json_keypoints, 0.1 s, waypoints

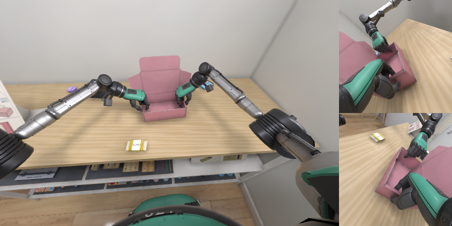R 557 -155 45, 1 -4 -100, 3 100 -4, 0, tips 14 33 124, 17 51 123, 7 45 62, -10 43 56, -22 42 51. L 548 58 52, 3 -19 -98, -6 98 -19, 0, tips 15 -36 120, 16 -57 121, 6 -45 62, -10 -43 56, -22 -42 51. Base. Head -8 43. Camera 111 -11 488, 67 -11 -74, -14 -99 1
{"right": {"points": [556.3, -149.9, 165.4, 557.0, -164.8, 45.9, 557.6, -144.6, 45.1], "thumb": [14.2, 32.8, 124.1], "index": [17.1, 50.6, 122.7], "middle": [6.5, 45.5, 62.1], "ring": [-10.1, 43.1, 55.9], "little": [-22.3, 42.2, 50.8]}, "left": {"points": [544.4, 80.4, 169.8, 547.0, 67.6, 50.1, 548.3, 47.6, 54.0], "thumb": [15.5, -35.6, 120.2], "index": [16.4, -57.0, 121.5], "middle": [6.4, -45.1, 61.8], "ring": [-10.2, -43.1, 56.0], "little": [-21.8, -42.0, 51.2]}, "base": [0.0, 0.0, 0.000], "head": [-0.145, 0.754]}

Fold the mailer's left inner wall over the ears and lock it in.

{"right": {"points": [559.7, -151.0, 153.2, 558.5, -164.6, 33.6, 559.0, -144.7, 33.0], "thumb": [18.5, 65.0, 110.1], "index": [21.6, 28.6, 110.6], "middle": [6.8, 44.7, 63.1], "ring": [-10.3, 43.2, 56.1], "little": [-21.9, 42.3, 50.8]}, "left": {"points": [548.6, 63.0, 150.4, 548.2, 64.4, 30.0, 549.5, 44.5, 31.4], "thumb": [17.9, -52.7, 114.6], "index": [19.1, -40.0, 114.2], "middle": [6.3, -44.9, 62.9], "ring": [-10.2, -42.8, 56.1], "little": [-21.1, -41.1, 51.9]}, "head": [-0.144, 0.753]}
